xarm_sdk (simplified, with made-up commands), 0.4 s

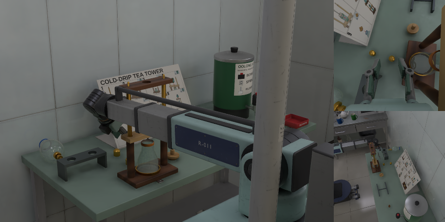R 817 -90 129, 21 -59 -78, -97 -24 -9, 46. Base. Camera -512 799 791, 72 -60 -33, -64 -77 0
arm.set_servo_cartesian([817.3, -90.3, 128.8, -173.7, -38.3, -80.0])
arm.set_gripper_position(407)
base.move(0.0, 0.0, 0.0)

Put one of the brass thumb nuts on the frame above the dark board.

arm.set_servo_cartesian([819.3, -102.5, 62.1, -179.8, -40.0, -70.1])
